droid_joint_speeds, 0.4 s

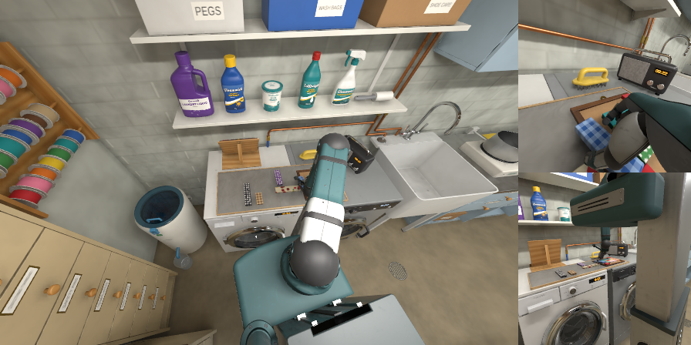R joints 36 73 103 -45 40, 536 -299 42, 47 14 -87, 40 -92 7, 35, tips 15 12 125, 15 81 125, 6 43 74. Torso joints 864. Base. Camera 12 152 958, 58 -17 -79, -28 -96 0

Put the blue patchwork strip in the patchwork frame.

[0.01, 0.04, -0.02, -0.13, -0.08, 0.63, 0.000, 0.000, 0.000, 0.000, 0.000, 0.000, 0.000, 0.000, 0.000, 0.000, 0.000, 0.000, 0.000]
